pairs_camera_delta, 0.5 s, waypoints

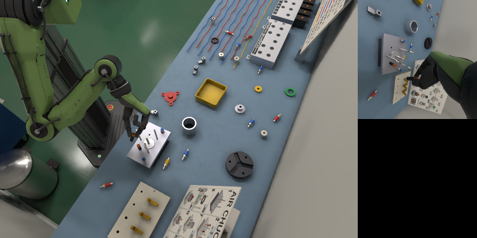R -146 47 826, -19 96 22, 94 11 33, 0, tips 16 36 124, 17 57 125, 7 45 63, -10 43 56. Base. Camera 933, -5 -48 -88

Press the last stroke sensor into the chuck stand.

position x=+21 y=-23 z=+21 rotation rx=+9.3 ry=+13.1 rz=-0.6 thumb thumb_x=+2 thumb_y=+17 thumb_z=-6 index index_x=+3 index_y=-17 index_z=-7 middle middle_x=+0 middle_y=+0 middle_z=+0 ring ring_x=+0 ring_y=+0 ring_z=+0
